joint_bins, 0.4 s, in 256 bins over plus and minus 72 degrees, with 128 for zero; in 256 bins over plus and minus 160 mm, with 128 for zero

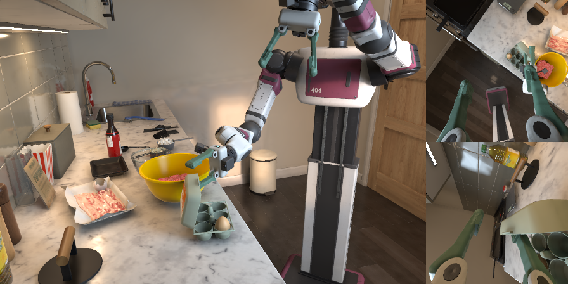R joints 27 13 84 159 29 -57, 674 -228 159, 99 -16 -6, -6 1 -100, 52. L joints 105 9 33 -158 110 -149, 586 -17 436, 38 -11 -92, 8 -99 15, 100. Torso joints 857. Camera 1312 206 512, -82 -48 -32, -50 87 -3

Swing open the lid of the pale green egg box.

134 135 115 133 121 131 133 128 128 128 128 128 128 255 128
